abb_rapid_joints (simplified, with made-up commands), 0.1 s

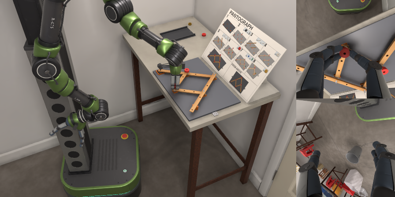R joints -14 -29 63 11 -105 14, -81 -239 718, -52 -11 -85, 85 -6 -52, 126, tips 0 -75 146, 12 74 147, -12 74 147. L joints -44 22 55 -32 -102 -54, 450 -63 855, -1 0 -100, 14 99 0, 16, tips 0 17 145, 12 -16 146, -12 -17 145. Torso joints 779. Base. Camera 290 -1223 1869, 2 73 -69, 100 -6 -4
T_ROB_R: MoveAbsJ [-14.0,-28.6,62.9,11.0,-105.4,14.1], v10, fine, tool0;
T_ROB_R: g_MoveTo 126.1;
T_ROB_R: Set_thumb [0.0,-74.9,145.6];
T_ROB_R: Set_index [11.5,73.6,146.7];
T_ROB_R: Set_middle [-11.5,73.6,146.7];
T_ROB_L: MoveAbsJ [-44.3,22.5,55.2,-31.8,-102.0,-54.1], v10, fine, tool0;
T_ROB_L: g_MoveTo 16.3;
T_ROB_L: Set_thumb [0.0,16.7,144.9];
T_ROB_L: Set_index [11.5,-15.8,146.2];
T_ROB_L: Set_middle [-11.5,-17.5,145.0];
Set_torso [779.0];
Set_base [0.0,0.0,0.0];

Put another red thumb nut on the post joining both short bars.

T_ROB_R: MoveAbsJ [-14.1,-28.6,62.9,11.0,-105.4,14.2], v10, fine, tool0;
T_ROB_L: MoveAbsJ [-45.9,15.5,65.3,-39.9,-86.6,-79.8], v500, fine, tool0;
T_ROB_L: g_MoveTo 1.4;
T_ROB_L: Set_thumb [0.0,7.5,141.8];
T_ROB_L: Set_index [11.5,-7.3,143.4];
T_ROB_L: Set_middle [-11.5,-9.8,142.2];
Set_base [0.0,0.1,0.0];
